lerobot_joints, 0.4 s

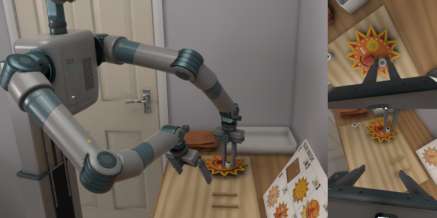R joints 55 19 -85 101 -127 59 6, 532 110 126, 13 49 -86, 97 -25 0, 128. L joints 88 -12 136 83 -93 -43 -168, 607 378 58, 0 0 -100, 99 -13 0, 31. Torso joints 890. Base. Camera 968 -1095 861, -39 86 -33, 92 40 -5
{"right_j1.pos": 55.4, "right_j2.pos": 18.7, "right_j3.pos": -85.2, "right_j4.pos": 101.0, "right_j5.pos": -126.8, "right_j6.pos": 59.1, "right_j7.pos": 6.5, "right_grip.pos": 100, "left_j1.pos": 87.5, "left_j2.pos": -12.3, "left_j3.pos": 136.3, "left_j4.pos": 83.1, "left_j5.pos": -93.4, "left_j6.pos": -43.0, "left_j7.pos": -167.9, "left_grip.pos": 24, "t1.pos": 890.0, "forward.pos": 0.0, "left.pos": 0.0, "turn_left.pos": 0.0}

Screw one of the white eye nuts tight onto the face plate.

{"right_j1.pos": 55.5, "right_j2.pos": 18.7, "right_j3.pos": -85.2, "right_j4.pos": 101.1, "right_j5.pos": -126.8, "right_j6.pos": 59.1, "right_j7.pos": 6.5, "right_grip.pos": 100, "left_j1.pos": 87.2, "left_j2.pos": -12.6, "left_j3.pos": 135.7, "left_j4.pos": 83.0, "left_j5.pos": -93.1, "left_j6.pos": -43.6, "left_j7.pos": -156.8, "left_grip.pos": 32, "t1.pos": 890.0, "forward.pos": -0.1, "left.pos": 0.1, "turn_left.pos": 0.0}
